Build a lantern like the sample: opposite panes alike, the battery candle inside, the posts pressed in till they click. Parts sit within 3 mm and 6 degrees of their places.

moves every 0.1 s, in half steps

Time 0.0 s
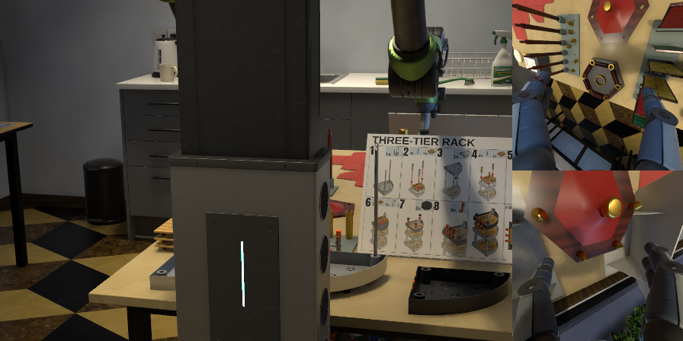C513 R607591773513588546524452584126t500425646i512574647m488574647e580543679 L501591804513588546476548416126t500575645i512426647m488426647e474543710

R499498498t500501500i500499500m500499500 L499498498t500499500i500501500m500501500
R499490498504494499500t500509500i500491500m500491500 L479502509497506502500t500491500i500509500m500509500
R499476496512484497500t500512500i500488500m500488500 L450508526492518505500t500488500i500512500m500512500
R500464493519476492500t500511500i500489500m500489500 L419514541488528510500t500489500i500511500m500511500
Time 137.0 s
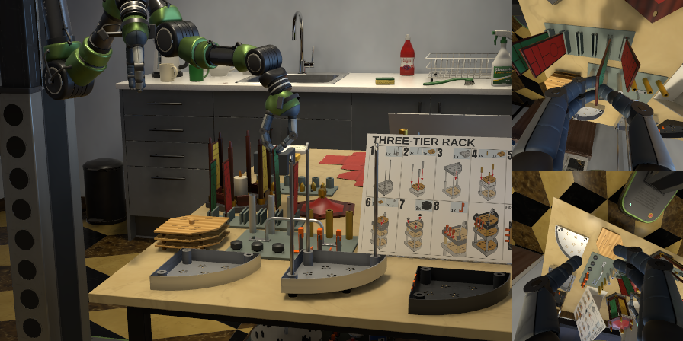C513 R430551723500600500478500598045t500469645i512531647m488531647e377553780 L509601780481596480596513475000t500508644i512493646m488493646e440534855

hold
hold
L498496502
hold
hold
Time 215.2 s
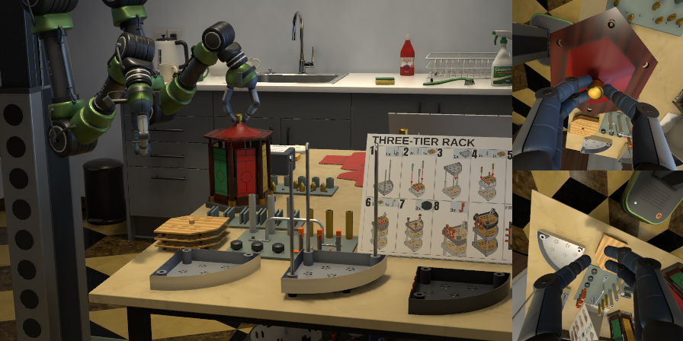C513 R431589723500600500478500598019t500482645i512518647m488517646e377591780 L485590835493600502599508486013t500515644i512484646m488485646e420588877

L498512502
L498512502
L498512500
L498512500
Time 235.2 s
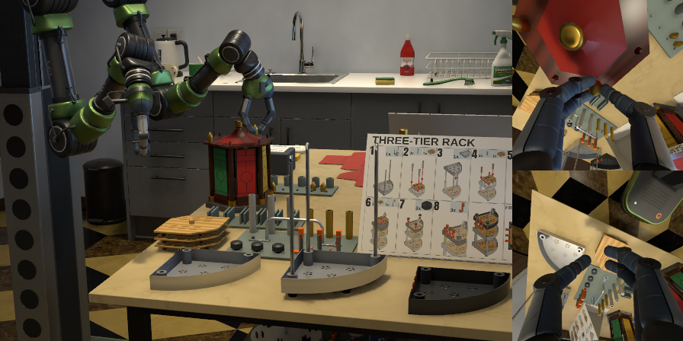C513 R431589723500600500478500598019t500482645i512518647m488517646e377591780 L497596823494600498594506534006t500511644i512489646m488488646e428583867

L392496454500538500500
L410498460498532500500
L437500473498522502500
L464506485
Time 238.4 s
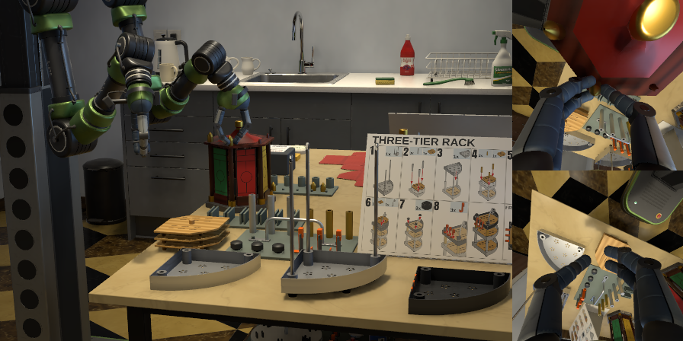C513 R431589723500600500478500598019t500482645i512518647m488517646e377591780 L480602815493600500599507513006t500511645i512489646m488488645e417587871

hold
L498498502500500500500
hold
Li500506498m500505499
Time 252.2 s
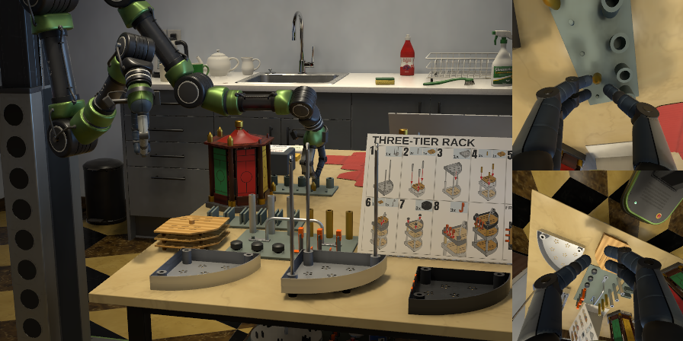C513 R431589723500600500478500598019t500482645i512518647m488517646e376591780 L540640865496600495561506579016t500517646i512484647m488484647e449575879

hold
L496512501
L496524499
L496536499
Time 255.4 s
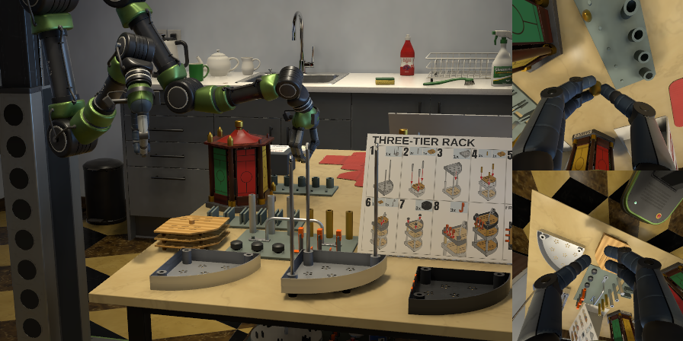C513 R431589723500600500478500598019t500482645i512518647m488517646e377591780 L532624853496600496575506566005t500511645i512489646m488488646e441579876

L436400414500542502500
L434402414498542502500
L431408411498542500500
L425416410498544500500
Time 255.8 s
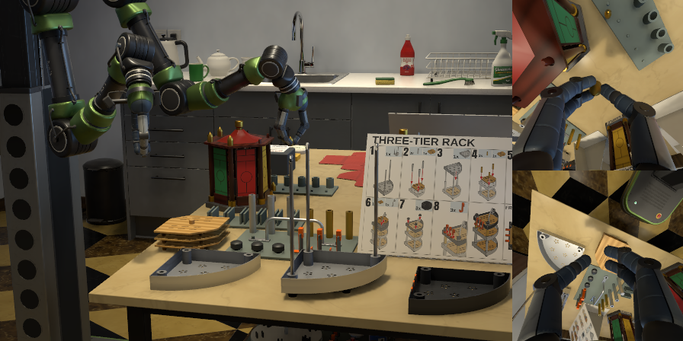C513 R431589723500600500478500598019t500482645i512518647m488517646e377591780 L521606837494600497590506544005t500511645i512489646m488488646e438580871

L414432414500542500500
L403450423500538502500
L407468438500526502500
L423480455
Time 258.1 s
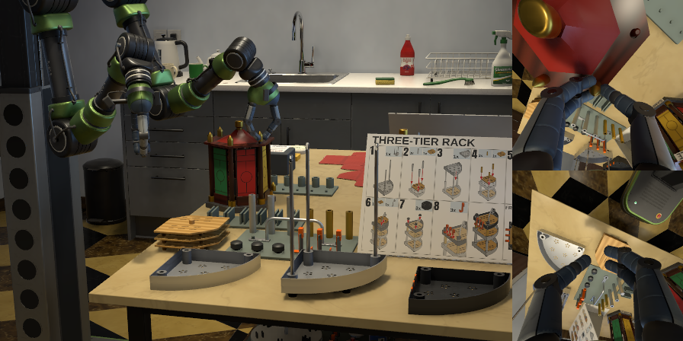C513 R431589723500600500478500598019t500482645i512518647m488517646e377591780 L500600820493600499597507522005t500511645i512489646m488488646e429582867

L498512502
L498510502
L498508502
hold
hold
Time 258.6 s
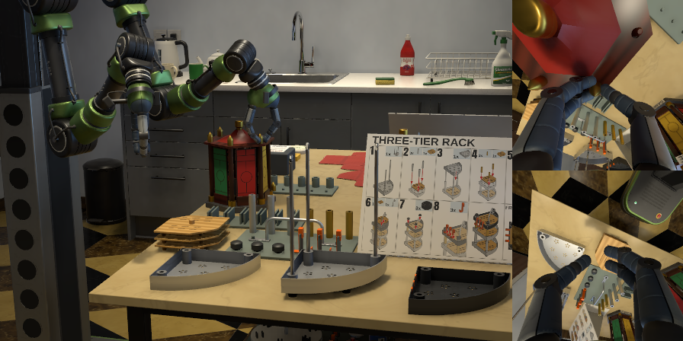C513 R431589723500600500478500598019t500482645i512518647m488517646e377591780 L500602820494600499597507522005t500511645i512489646m488489646e428583868

L498498502
hold
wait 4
Lt500494498i500505498m500505498
Lt500498499i500502499m500502499
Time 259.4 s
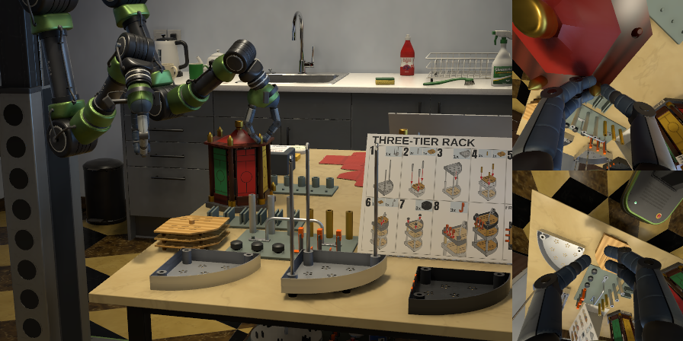C513 R431589723500600500478500598019t500482645i512518647m488517646e377591780 L500602820493600499597507522006t500512645i512489646m488488646e428583868

L498498502t500501500i500499500m500499500
Lt500502500i500498500m500498500
Lt500503500i500497500m500497500
L497492503t500504500i500496500m500496500
L497464513t500505500i500494500m500495500
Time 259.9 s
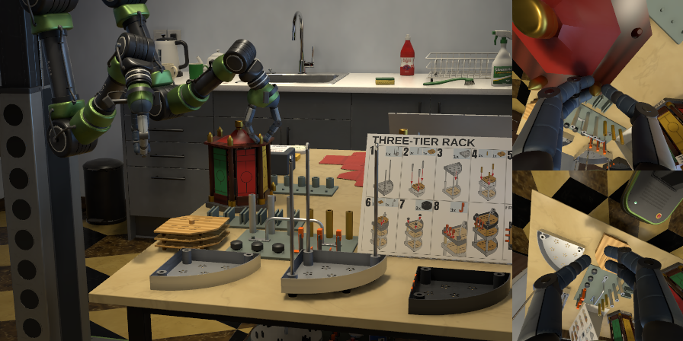C513 R431589723500600500478500598019t500482645i512518647m488517646e377591780 L500602820493600499597507522012t500515645i512486646m488485646e428583868

L499436531
L506436566t500503500i500497500m500498500
L513458599t500501500i500499500
L522488622500498500500t500497499i500503499m500502499
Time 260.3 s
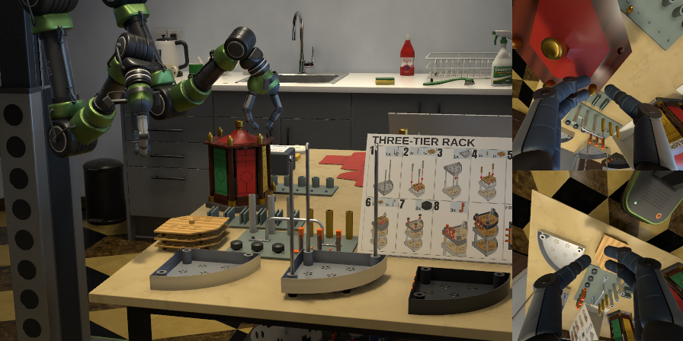C513 R431589723500600500478500598019t500482645i512518647m488517646e377591780 L501593828494600499597507522020t500519645i512482646m488482646e430583870

L531510632500494500500t500498500i500503500m500502500
L537528631500490500500i500502500m500501500
L536544627500484500500t500496499i500504499m500504499
L530560620500480500500t500500501i500501500m500499500
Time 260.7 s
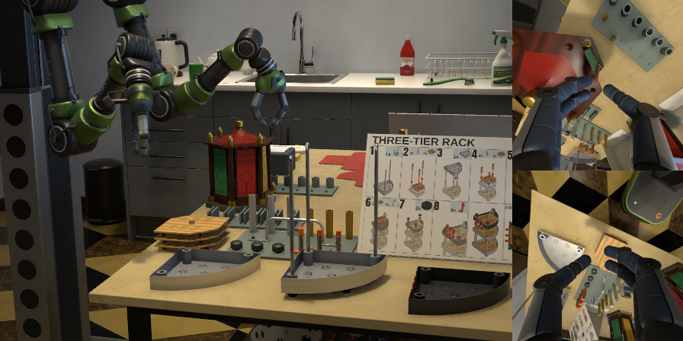C513 R431589723500600500478500598019t500482645i512518647m488517646e377591780 L506595847493600498597507525016t500517645i512484646m488483646e428585879

L520574612500478500500t500497499i500503499m500502500
L503590600502478500500t500501501i500499501m500499501
L488604586502478498500t500502501m500500501
L473614571502478498500t500502501i500498501
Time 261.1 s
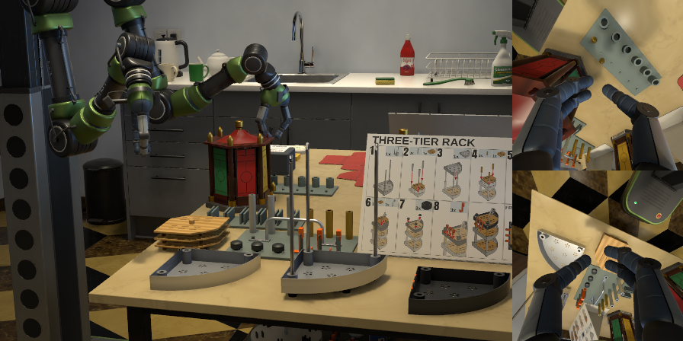C513 R431589723500600500478500598019t500482645i512518647m488517646e377591780 L509610866494600497592507538014t500516645i512485646m488484646e422588886

L461620558500478498500
L454618543500480500500
L450614533500480500500
L456598526502484500500
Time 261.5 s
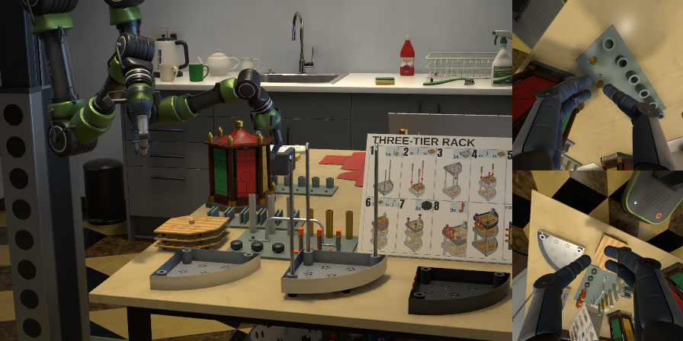C513 R431589723500600500478500598019t500482645i512518647m488517646e377591780 L503630874494600496587507549016t500517646i512484647m488484647e409591891

L463578518
L478548511500494498500
hold
L495508503500498500500
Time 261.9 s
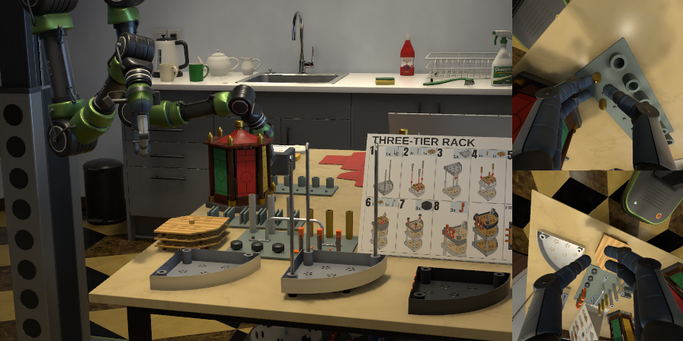C513 R431589723500600500478500598019t500482645i512518647m488517646e377591780 L498640876495600496584507553016t500517646i512484647m488484647e404592893

hold
hold
L498498500
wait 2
L498498498
hold
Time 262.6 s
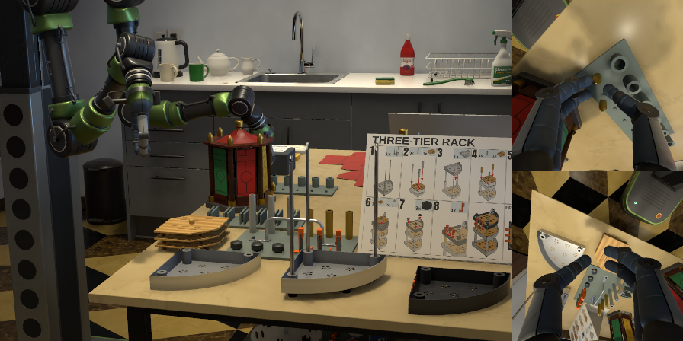C513 R431589723500600500478500598019t500482645i512518647m488517646e377591780 L498640877494600497584507553016t500517646i512484647m488484647e404592893

hold
hold
L498510500
L498522500
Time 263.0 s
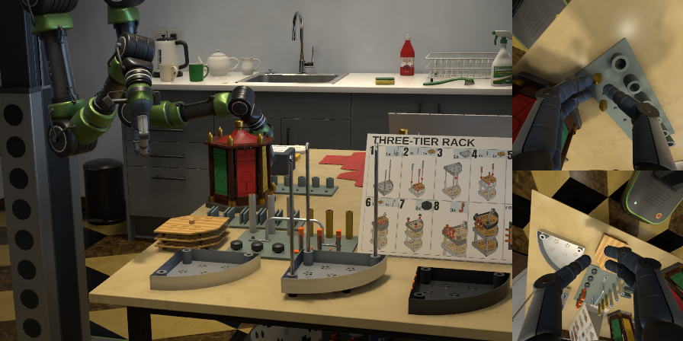C513 R431589723500600500478500598019t500482645i512518647m488517646e377591780 L498641876494600496584507553016t500517646i512484647m488484647e404592893

L498534500
L498538500
L498532500
L498522500t500496500i500504500m500504500
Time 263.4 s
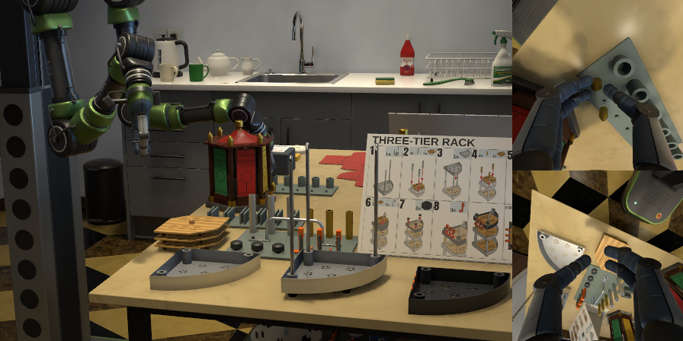C513 R431589723500600500478500598019t500482645i512518647m488517646e377591780 L498646876494600496584507553016t500517646i512484647m488484647e403592893

L498512500t500495500i500505500m500505500
Lt500495500i500505500m500505500
L498502502t500500499i500501500m500505500
Lt500498499i500502499m500501499
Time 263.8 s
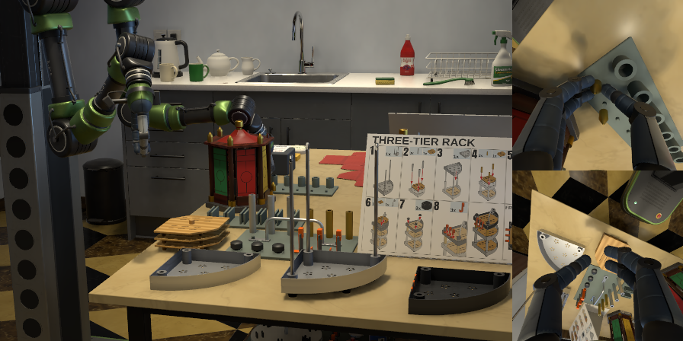C513 R431589723500600500478500598019t500482645i512518647m488517646e377591780 L498648876494600496584507553009t500514646i512487647m488488647e403592893

Lt500494497i500505498m500503498
Lt500491497i500506498m500504498
Lt500492497
L498496500t500494498i500506498
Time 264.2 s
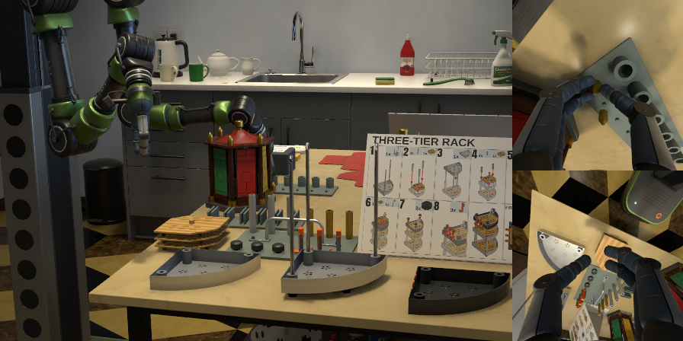C513 R431589723500600500478500598019t500482645i512518647m488517646e377591780 L498648876494600496584507553007t500512645i512487647m488488646e403592893

L498484500
L498466500
L498444500
L498432500
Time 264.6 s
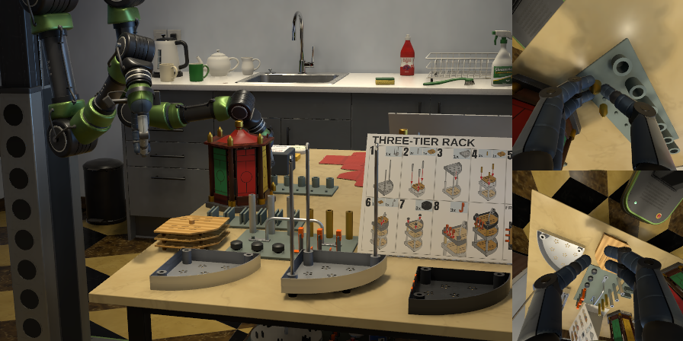C513 R431589723500600500478500598019t500482645i512518647m488517646e377591780 L498642876495600497584506553007t500512645i512487647m488488646e403592893

L498444500
hold
hold
hold
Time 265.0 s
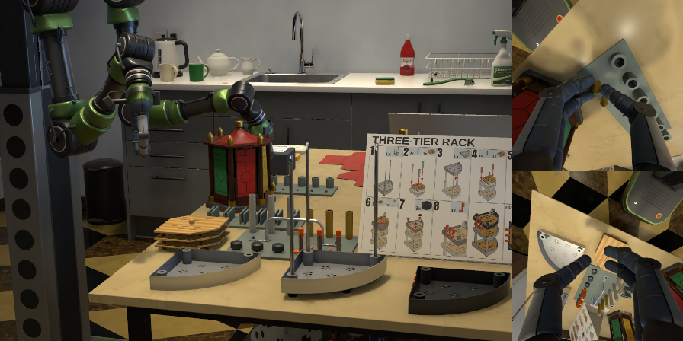C513 R431589723500600500478500598019t500482645i512518647m488517646e377591780 L498637876494600497584507553007t500512645i512487647m488488646e404592893

hold
hold
L498464498500506500500
L495428497500514500500
L490398490500522500500
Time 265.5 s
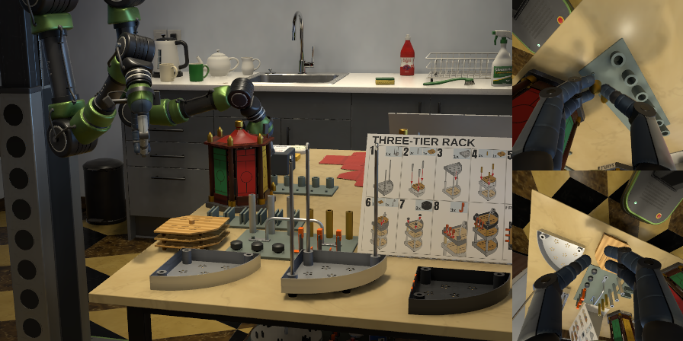C513 R431589723500600500478500598019t500482645i512518647m488517646e377591780 L498634876494600497585507552007t500512645i512487647m488488646e404592893

L483386485500530500500
L477382478500534500500
L476380473500536500500
L474384465500536500500t500494498i500506497m500506498
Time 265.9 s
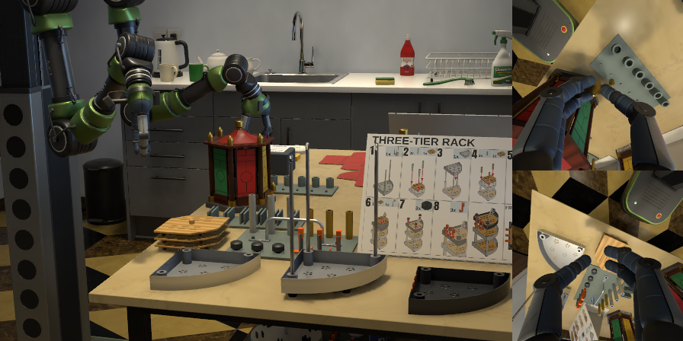C513 R431589723500600500478500598019t500482645i512518647m488517646e377591780 L495616873494600498592506538006t500511645i512489647m488488646e406591892

L476388456500536500500t500493498i500507497
L481404441500534500500t500493497m500507497
L487424429498528502500
L493454428498518502500
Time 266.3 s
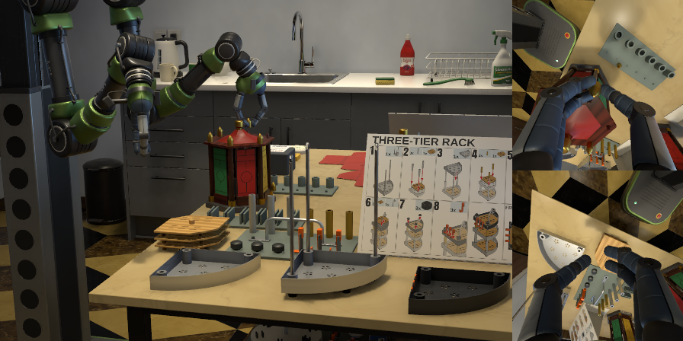C513 R431589723500600500478500598019t500482645i512518647m488517646e377591780 L492597864494600499598506517005t500511645i512489646m488489646e413590888

L497480437t500494498i500505498m500506498
L497498458t500496499i500504499m500504499
L497508478
L499510494t500495498
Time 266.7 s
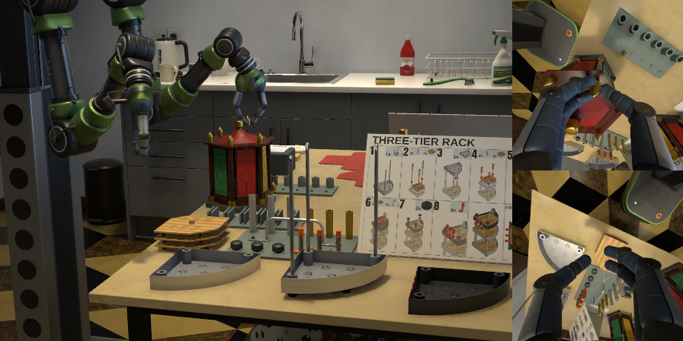C513 R431589723500600500478500598019t500482645i512518647m488517646e377591780 L491595855493600499599507513006t500512645i512489646m488489646e416590885

L498508500
L498506502
hold
hold
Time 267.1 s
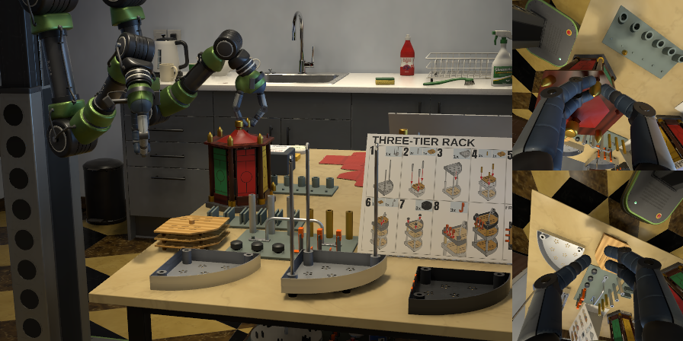C513 R431589723500600500478500598019t500482645i512518647m488517646e377591780 L491596855493600499599507513006t500512645i512489646m488489646e415590886

L498500500
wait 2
L498500502
L497504503
L497508503
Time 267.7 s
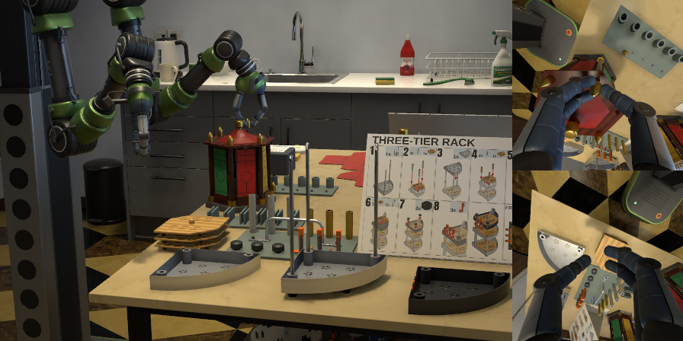C513 R431589723500600500478500598019t500482645i512518647m488517646e377591780 L491597855493600499599507513006t500512645i512489646m488489646e415590886

L497510503
L498512502
L498512502
L498512502
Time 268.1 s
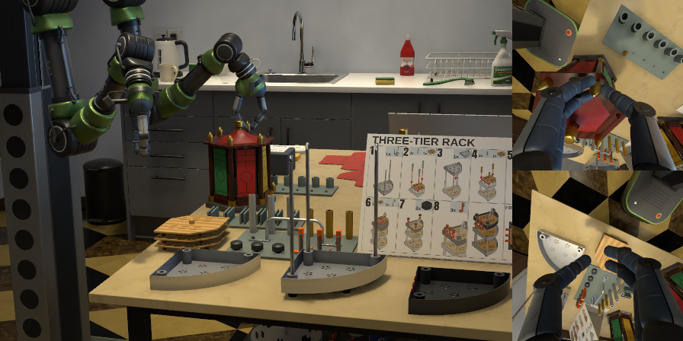C513 R431589723500600500478500598019t500482645i512518647m488517646e377591780 L491599856493600499599507513006t500512645i512489646m488489646e414590886

L498512500
L498512500
L498512500
L498512502m500505497
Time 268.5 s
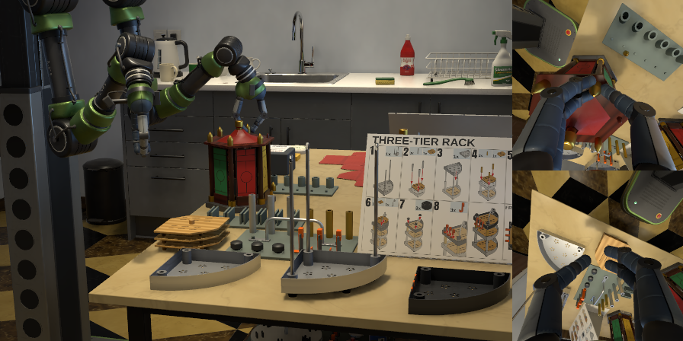C513 R431589723500600500478500598019t500482645i512518647m488517646e377591780 L491601855493600499599507513006t500512645i512489646m488489646e413590887

L498512502
hold
L496506501
L496506501t500495498i500506497m500507498
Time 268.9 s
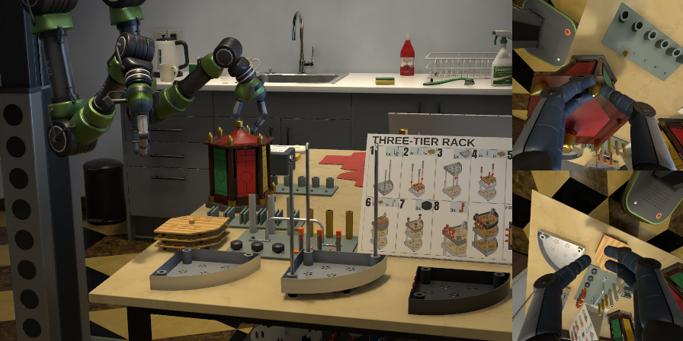C513 R431589723500600500478500598019t500482645i512518647m488517646e377591780 L491602856494600499599506513005t500511644i512489647m488488646e412590887

L498500502500500500500t500494498i500507497
Lm500508497
hold
Lt500493498
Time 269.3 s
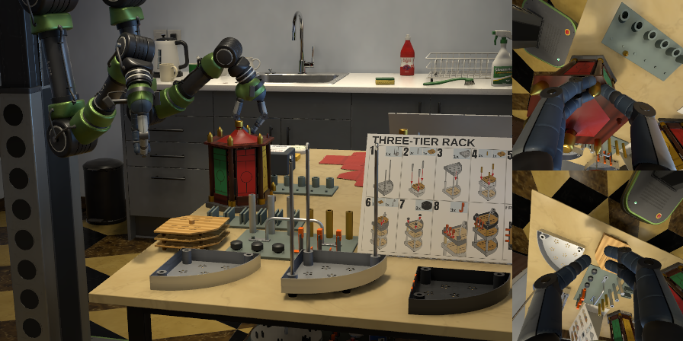C513 R431589723500600500478500598019t500482645i512518647m488517646e377591780 L491602856494600499599506513005t500511644i512489646m488489646e412591887

hold
L498500500
Lt500495498i500505498m500505498
L496498501t500499499i500501499m500501499
Lt500501500i500499500m500499500
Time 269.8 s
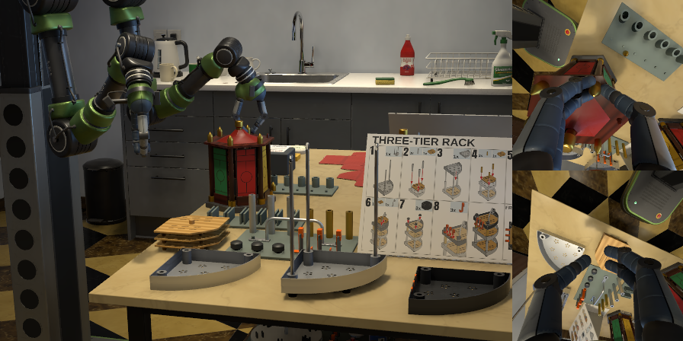C513 R431589723500600500478500598019t500482645i512518647m488517646e377591780 L491602856494600499599506513007t500512645i512488646m488488646e412591887

Lt500502500i500498500m500498500
Lt500503500i500497500m500497500
Lt500505500i500495500m500496500
L497494507t500506500i500495500m500495500
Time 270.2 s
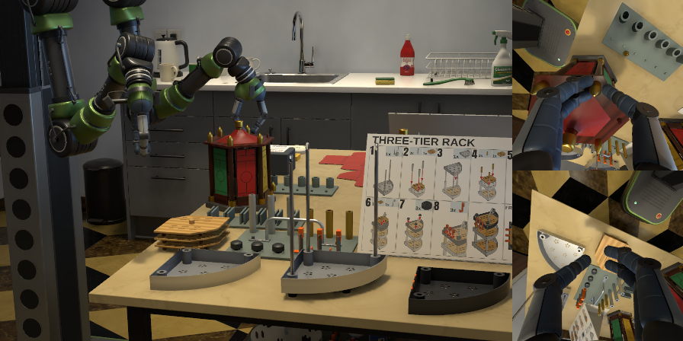C513 R431589723500600500478500598019t500482645i512518647m488517646e377591780 L491602856494600499599506513013t500515645i512485646m488485646e412591887

L487480523
L478470542500498500500
L473480553500488500500
L473498553500476500500t500498501i500502501m500502501
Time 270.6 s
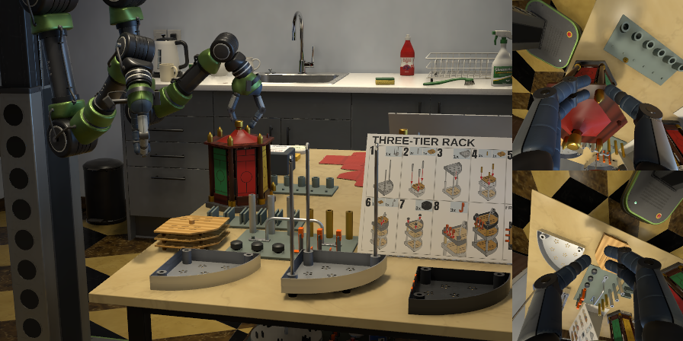C513 R431589723500600500478500598019t500482645i512518647m488517646e377591780 L488599862494600498598506516021t500519645i512482646m488482646e410591889

L477510544500464498500t500498500i500502500m500501500
L481514535499456496500t500498500m500502500
L486512528499452494500t500497499i500503499m500503499
L489514523497450495500t500494498i500505498m500505499
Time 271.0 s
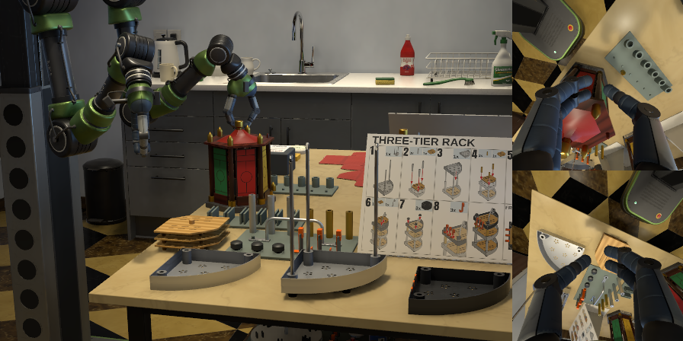C513 R431589723500600500478500598019t500482645i512518647m488517646e377591780 L485601867496600496592505540015t500516645i512485646m488484646e405591891

L489514523496450493500t500499500i500502500m500501500
L489514523494452491500t500502501i500499501m500499501
L489514523494452489500
L488512521494452489500
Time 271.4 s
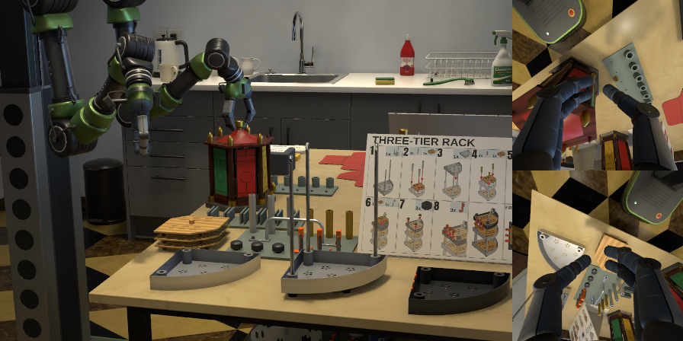C513 R431589723500600500478500598019t500482645i512518647m488517646e377591780 L484603871503600493578502563015t500517645i512485647m488484647e401592893

L488514521492452490500i500499500
L488514521491452488500
L490516521489454486500
L490516521487454486500
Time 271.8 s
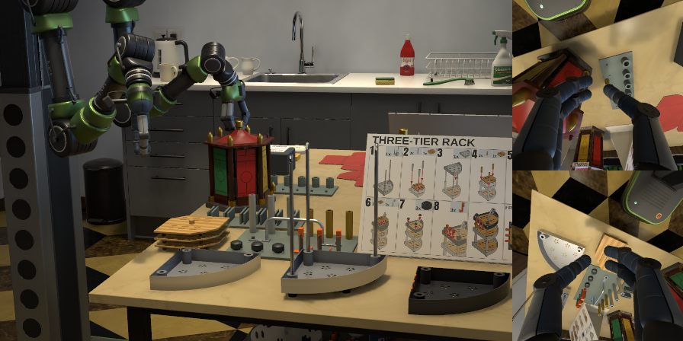C513 R431589723500600500478500598019t500482645i512518647m488517646e377591780 L483605873511599490561502580016t500517645i512484647m488484647e397592895

L490516521487454486500
L490516521485454487500
L492516520485456487500
L492516520483456485500
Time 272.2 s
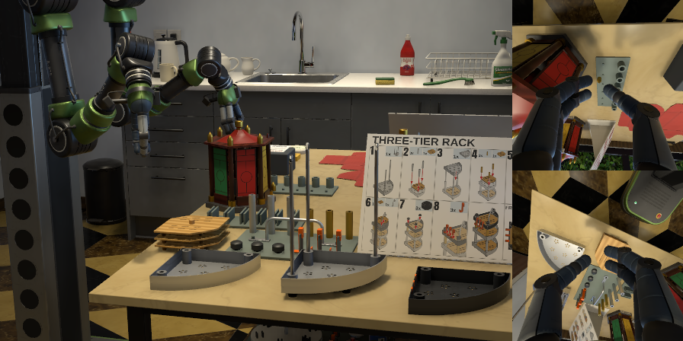C513 R431589723500600500478500598019t500482645i512518647m488517646e377591780 L482608877523596485536506593016t500517645i512484647m488484647e391592897

L492516520481456486500
L492518520479456486500
L494518520479456486500
L494520518479458486500
